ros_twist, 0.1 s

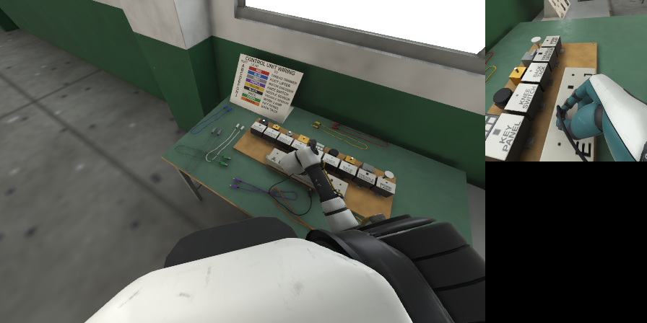R 353 -443 94, 46 -49 -74, -78 -62 -7, 2, tips 14 34 125, 16 58 126, 7 45 63, -10 43 56, -22 42 51. Base. Head -12 57. Camera 59 -20 762, 52 -11 -84, -21 -98 0

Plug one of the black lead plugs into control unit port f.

twist: {linear: {x: 0.000, y: 0.000, z: 0.000}, angular: {x: 0.00, y: 0.00, z: 0.00}}
gripper: {position: 0.000}
thumb: {thumb_x: 0.000, thumb_y: 0.000, thumb_z: 0.000}
index: {index_x: 0.000, index_y: 0.000, index_z: 0.000}
middle: {middle_x: 0.000, middle_y: 0.000, middle_z: 0.000}
ring: {ring_x: 0.000, ring_y: 0.000, ring_z: 0.000}
little: {little_x: 0.000, little_y: 0.000, little_z: 0.000}
cmd_vel: {linear: {x: 0.000, y: 0.000}, angular: {z: 0.00}}
head: {pan: 0.00, tilt: 0.00}
